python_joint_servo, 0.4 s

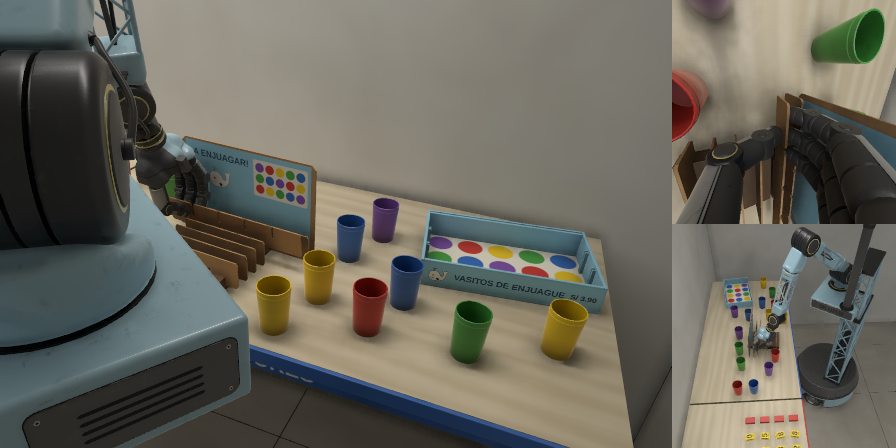R joints -70 46 -2 119 76 -14 -39, 363 571 80, 36 20 -91, 79 45 41, 0, tips 0 -13 175, 30 10 178, 0 10 178, -30 10 177. Torso joints 627. Base. Camera 47 -386 584, 53 70 -49, 82 -58 5
arm.servo_j([-1.226, 0.798, -0.037, 2.069, 1.332, -0.248, -0.675])
arm.gripper.move(0.000)
arm.move_thumb(0.000, -0.013, 0.175)
arm.move_index(0.030, 0.010, 0.178)
arm.move_middle(0.000, 0.010, 0.178)
arm.move_ring(-0.030, 0.010, 0.177)
torso.move(0.627)
base.move(0.000, 0.000, 0.000)

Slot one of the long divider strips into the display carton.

arm.servo_j([-1.205, 0.686, -0.080, 2.159, 1.374, -0.186, -0.784])
arm.move_thumb(0.000, -0.002, 0.171)
arm.move_index(0.030, 0.005, 0.176)
arm.move_middle(0.000, 0.005, 0.176)
arm.move_ring(-0.030, 0.005, 0.175)
